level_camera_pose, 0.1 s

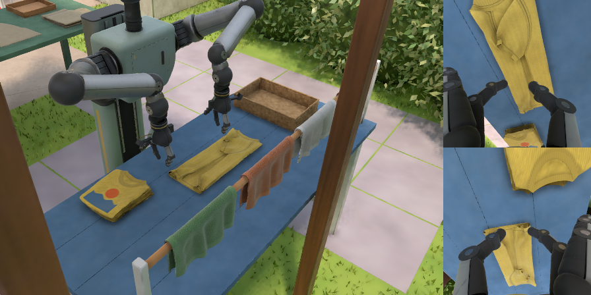R -188 990 1208, 3 100 2, -71 1 71, 38, tips 0 -29 145, 23 100 132, 0 26 146, -23 102 130. L 26 970 1406, 0 100 2, 43 2 -90, 36, tips 0 29 144, 23 -100 132, 0 -24 146, -23 -99 132. Base. Camera 1908, 2 61 79, 100 -3 0
R453747552503600502429501571038t500500500i500500500m500500500r500500500 L506742601500600502543502410036t500500500i500500500m500500500r500500500 B500500500

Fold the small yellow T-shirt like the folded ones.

R453750554504600502442500581038t500501500i500503498m500501500 L506743594501600503531503405036t500499500i500497497m500499500r500497497
